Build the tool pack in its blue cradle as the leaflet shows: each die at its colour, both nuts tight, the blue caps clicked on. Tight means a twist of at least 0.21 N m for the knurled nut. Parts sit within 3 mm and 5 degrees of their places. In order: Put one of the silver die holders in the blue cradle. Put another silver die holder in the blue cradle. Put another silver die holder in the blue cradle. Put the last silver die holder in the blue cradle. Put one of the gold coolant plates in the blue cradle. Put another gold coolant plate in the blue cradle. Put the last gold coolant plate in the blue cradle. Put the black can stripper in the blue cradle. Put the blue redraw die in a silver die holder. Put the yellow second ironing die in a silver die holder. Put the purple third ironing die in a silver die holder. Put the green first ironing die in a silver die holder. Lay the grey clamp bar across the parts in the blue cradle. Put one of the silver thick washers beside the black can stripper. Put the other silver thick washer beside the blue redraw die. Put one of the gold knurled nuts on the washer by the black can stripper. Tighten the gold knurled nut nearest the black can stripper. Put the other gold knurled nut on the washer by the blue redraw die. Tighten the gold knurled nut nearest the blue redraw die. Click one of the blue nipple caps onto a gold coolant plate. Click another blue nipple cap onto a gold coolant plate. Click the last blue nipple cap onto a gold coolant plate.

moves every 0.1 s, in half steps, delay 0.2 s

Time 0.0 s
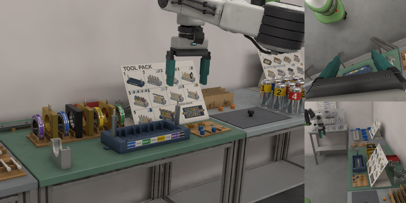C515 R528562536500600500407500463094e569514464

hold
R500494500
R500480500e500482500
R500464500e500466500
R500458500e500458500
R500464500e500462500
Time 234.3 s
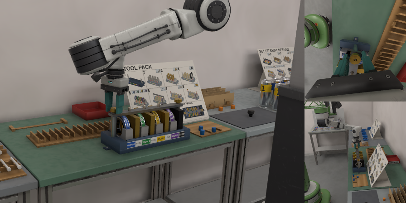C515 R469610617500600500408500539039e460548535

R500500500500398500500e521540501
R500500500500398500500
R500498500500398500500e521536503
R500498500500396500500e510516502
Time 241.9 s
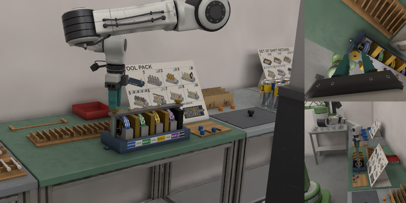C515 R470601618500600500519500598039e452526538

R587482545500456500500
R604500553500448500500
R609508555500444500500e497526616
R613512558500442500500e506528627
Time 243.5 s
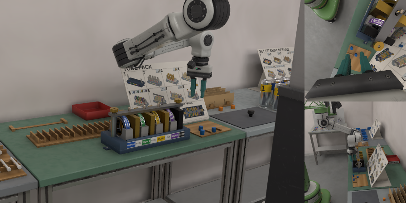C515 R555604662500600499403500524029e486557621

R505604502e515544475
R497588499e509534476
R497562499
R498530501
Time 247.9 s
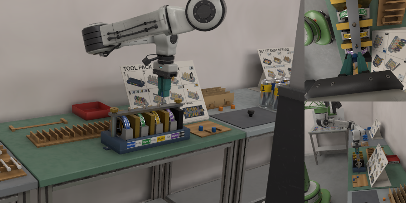C515 R513601649500600500439500579018e456539588

hold
hold
hold
hold
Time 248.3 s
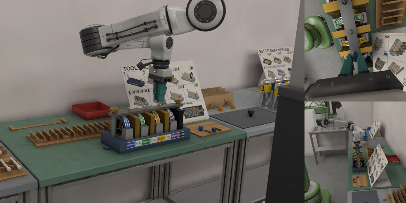C515 R511604648500600500441500581018e456540587

hold
R501498502
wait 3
R500502500
R500506500
R499508498
R499508498
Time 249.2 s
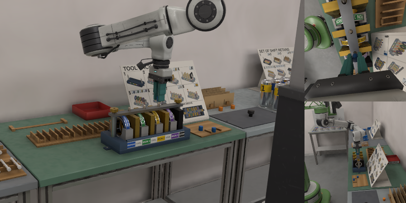C515 R511605648500600500441500581018e456540587

R502508499499502498500
R502508499
R500508500498500501500
R500510500
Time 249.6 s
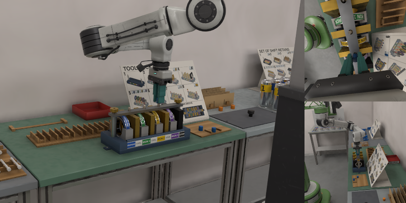C515 R511606648500600500442500581018e456541587

R502510499500500500500
R502508499
R500506500
hold
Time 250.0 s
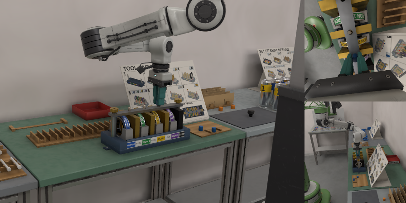C515 R511609648500600499442501581018e457542587

hold
R500508500
R500514500
R500518500
R500522500
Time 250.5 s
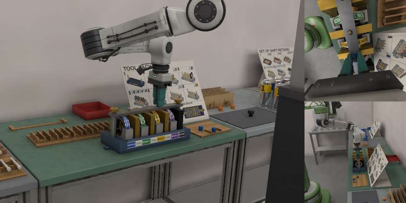C515 R511609648500600499442501581018e457543586

R500524500
hold
R500512500
R500504500
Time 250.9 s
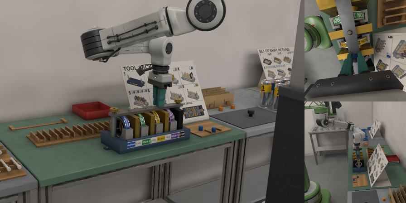C515 R511610648500600500442500581018e457543586

R502498499
R502494499
hold
hold
R500494500
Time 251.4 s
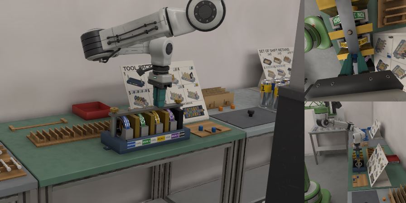C515 R511610648500600499442501581018e457543586

hold
R500500500
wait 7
R500500500500500500510
R500500500500500500507
hold
hold
hold
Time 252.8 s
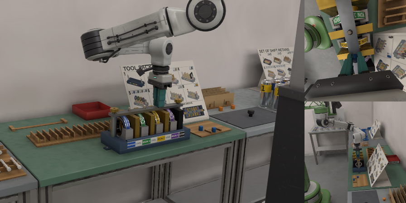C515 R511610648500600499442501581017e457543586

hold
hold
R502478499
R500446500500500500505
